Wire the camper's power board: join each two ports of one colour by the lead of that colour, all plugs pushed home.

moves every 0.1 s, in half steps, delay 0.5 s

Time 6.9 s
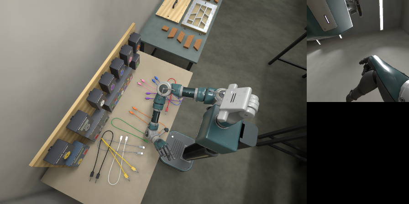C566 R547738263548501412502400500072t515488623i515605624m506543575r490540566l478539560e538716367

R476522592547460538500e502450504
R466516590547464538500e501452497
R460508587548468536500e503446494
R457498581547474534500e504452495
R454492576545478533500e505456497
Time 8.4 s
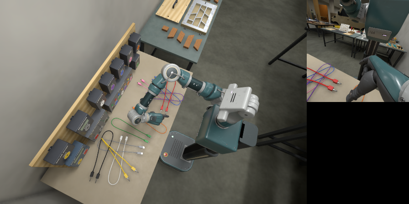C566 R531748335529584545594482473072t515488623i515605624m506543575r490540566l478539560e539674369

R500496500503500501500
R502500499
hold
hold
hold
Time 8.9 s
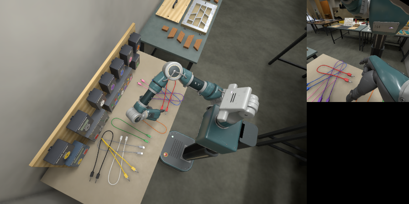C566 R524743343516578560597499475072t515488623i515605624m506543575r490540566l478539560e540669368

hold
R503500496
R503498494
hold
hold
R502500499
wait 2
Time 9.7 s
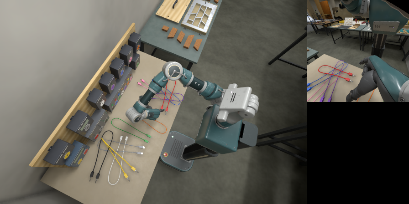C566 R524743343516578561597500475072t515488623i515605624m506543575r490540566l478539560e540669368

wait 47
R497508499500492500500t500504501i500491502e496512500
R492520502500484500500t500509502i500485502e492528502
R484536508500472500500t500511501i500484501e488546504
R473552514500460500500t500513500i500488500e485568506
R467566520501450502500t500510500i500489500e486582507
R464572521501444502500t500511500i500488500e490582507
R464574521501440502500t500512500i500489500e494568501
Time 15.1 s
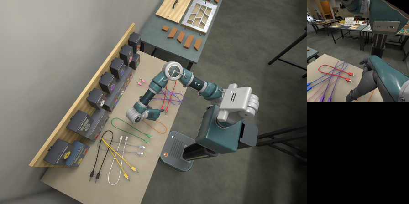C566 R524743343516578561597500475071t515488623i515605624m506543575r490540566l478539560e540670368

R462576522501440502500t500510500i500488500e496556502
R462576522502440499500t500510500i500488500e499544503
R463576524500440500500t500509500i500494500
R463574524500440500500t500510500i500494500
R465564523501446502500t500510500e507526512
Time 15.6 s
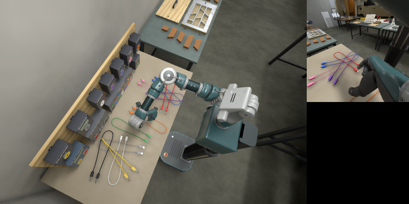C566 R516756347494578562599500510043t515505625i515583626m506543575r490540566l478539560e537688370

R472556519501456502500t501511497i502485496m500500498r500500499l501500499
R479546516500464500500t500501500i500499500m500501500r500501500l501500500
R485530510500476500500t500504499i500497499
R491516505500486500500t499499501i498507501m500500501r500500501e506516511
hold
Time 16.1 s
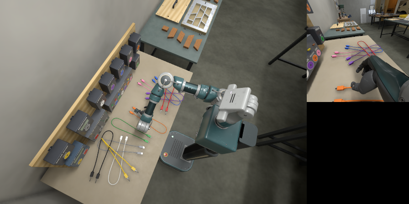C566 R503779354459578547576500565018t515522625i515567626m506543575r490540566l478539560e536698371

Ri499504501
hold
hold
hold
hold
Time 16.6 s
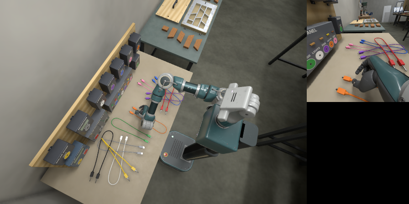C566 R497790357447578534555500584007t515530624i516560625m506544574r490541566l479539560e538703373

hold
R500498500
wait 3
R494504501
R484510508e506522506
R474520516e511538512
R470528520e512544510
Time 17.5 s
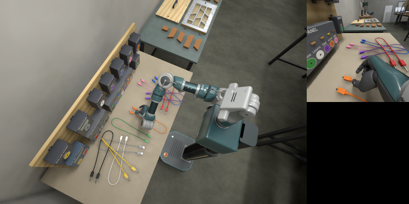C566 R497790358447578534554500584010t515529624i515564626m506543575r490540567l479539560e538703374

R473532514e511544503
R482530509501498502500
R491522505
R496514500
R497506499
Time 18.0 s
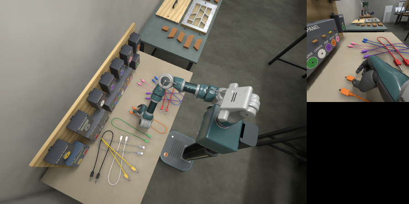C566 R493792360447578534554500584010t515529624i515564626m506543575r490540567l479539560e539708375

hold
hold
Rt500503500i500497500
Rt500505500i501494500
R502498499
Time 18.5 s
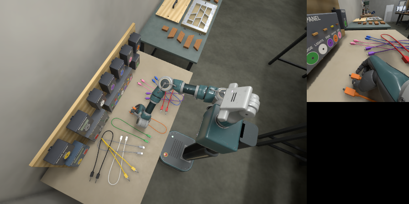C566 R489800363447578533553500585010t515529624i515564626m506543575r490540567l479539560e541715375

Rt500504500i501494500
Rt500501499i500498499r500500499
R501498497t501513496i502486495m500500498r500500498l500500499
Rt503526489i505475488m500500497r500500497l500500497
Rt504534484i506468483m500500497r500500497
Rm500500497r500500497l501500497
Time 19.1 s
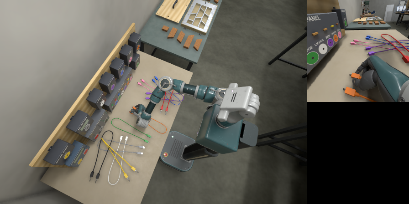C566 R488800363446578533553500585004t515533624i516560626m506543575r490540567l479539560e541715375

Rm500500497r500500497
Ri506468483m500500497r500500497l501500498
Rm500500497r500500497l500500498
hold
Rt505532485i506468482m500500497r500501497l500500498
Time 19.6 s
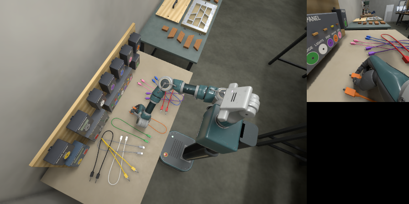C566 R488800363446578533553500585001t515535624i516557625m506544572r490540563l479539557e541715375

hold
Rm500500497l500501498
hold
Rm500501498r499501499
R501496497
R501486497t506532485m500501498r499501499l500501499
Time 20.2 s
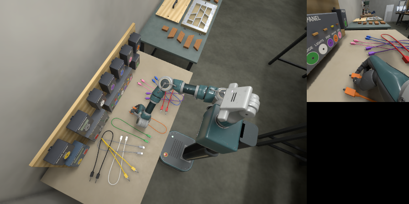C566 R488800363446578533553500585000t515535624i516557625m506544566r491540558l479540553e541715375

R503472501
R506450515
R509436534500496500500r500502499
R514444565500492500500
R520460593500490500500
R523468608500490500500
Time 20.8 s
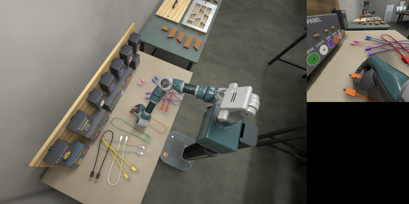C566 R488798363446578533553500585001t515535624i516557625m506545563r490542557l478541551e541714375

R520470607500490500500
R513474602502490499500
R501480592502490499500
R482494568
R465504546500498500500
